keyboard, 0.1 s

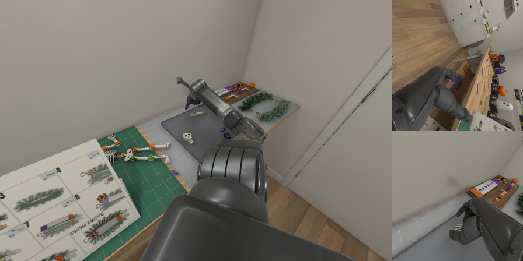R -39 473 762, -39 91 12, 31 0 95, 24, tips 15 19 124, 15 74 126, 6 43 74, -10 40 66, -21 39 59. L -593 453 -510, -93 6 35, 26 -57 78, 96, tips 15 12 123, 21 -106 124, 4 -106 125, -13 -107 122, -28 -104 102. Base. Head -69 41. Camera 556, 1 66 75, 100 -2 0

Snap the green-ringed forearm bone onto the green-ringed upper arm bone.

R> d21 f3 w5 x1
